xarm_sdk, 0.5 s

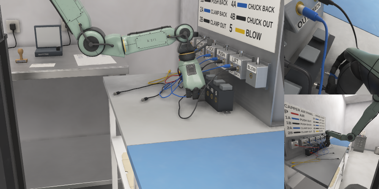R 668 -79 29, 22 45 -86, -5 -88 -48, 0, tips 23 43 128, 26 67 130, 8 54 75, -14 52 66. Base. Camera 219 -1326 477, 17 93 -32, 98 -18 -1
arm.set_servo_cartesian([667.8, -79.2, 29.3, -151.1, -9.9, -8.8])
arm.set_gripper_position(0)
arm.move_thumb(22.7, 42.7, 127.7)
arm.move_index(25.6, 67.4, 130.2)
arm.move_middle(8.3, 54.3, 74.6)
arm.move_ring(-14.2, 52.2, 66.4)
base.move(0.0, 0.0, 0.0)

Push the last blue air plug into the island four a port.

arm.set_servo_cartesian([674.6, -80.6, 32.5, -151.4, -6.8, -8.8])
arm.move_thumb(24.2, 51.4, 123.5)
arm.move_index(26.7, 59.2, 125.9)
arm.move_middle(8.0, 54.1, 74.9)
arm.move_ring(-14.2, 51.7, 67.1)
